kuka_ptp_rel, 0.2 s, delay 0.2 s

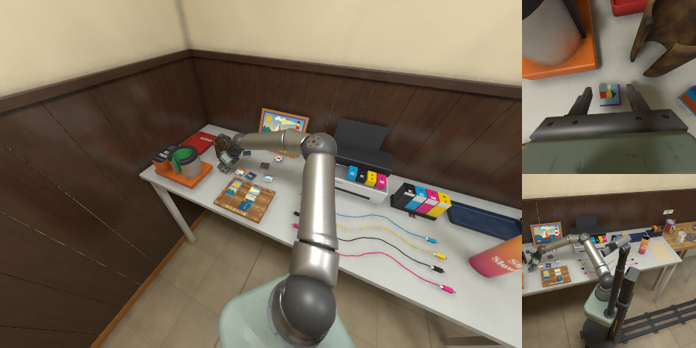R joints 38 65 62 85 -55 32 -7, 735 56 54, 45 37 -81, 63 -78 0, 63. Torso joints 524. Base. Head -21 45. Camera 8 121 678, 66 -25 -71, -36 -93 0

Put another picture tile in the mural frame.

PTP_REL {A1 -0.27, A2 0.48, A3 -0.87, A4 0.27, A5 -0.56, A6 -1.04, A7 0.36}
